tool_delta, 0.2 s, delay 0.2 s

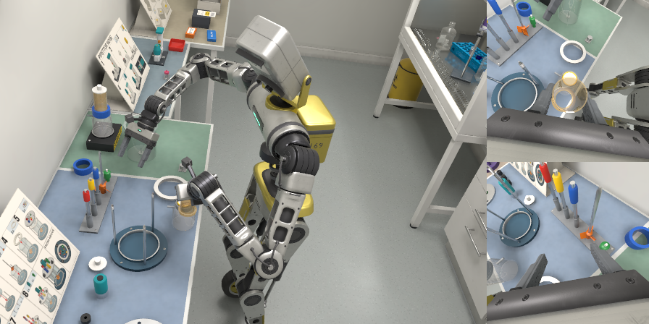R -271 1094 1298, -33 77 -54, -85 1 53, 83. L -50 1039 1084, -23 77 60, 93 0 35, 50. Base. Camera 2048, 8 63 77, 99 -12 0

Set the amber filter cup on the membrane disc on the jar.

R493582506478499526500 L505508513497500503495 B500500500
